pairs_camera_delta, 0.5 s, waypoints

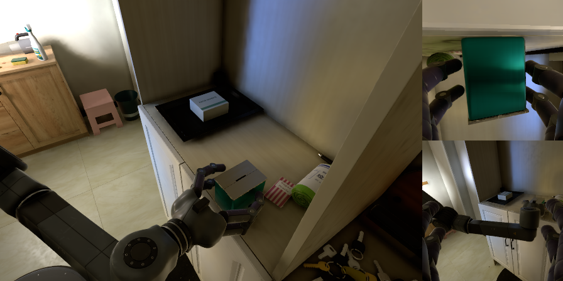R -289 207 94, 23 -60 77, 96 26 -8, 151, tips 22 -87 176, 22 87 176, -22 87 176, -22 -87 176. L 57 114 533, 62 -29 73, -74 -51 43, 88, tips 22 54 176, 22 -54 176, -22 -54 176, -22 53 176. Camera 498, 0 -74 -67

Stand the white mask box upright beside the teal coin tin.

R: position x=+0 y=+0 z=+0 | L: position x=-38 y=-72 z=-126 rotation rx=-0.2 ry=-0.2 rz=-0.1 grip=-1 thumb thumb_x=+0 thumb_y=+0 thumb_z=+0 index index_x=+0 index_y=+1 index_z=+0 middle middle_x=+0 middle_y=+0 middle_z=+0 ring ring_x=+0 ring_y=+1 ring_z=+0
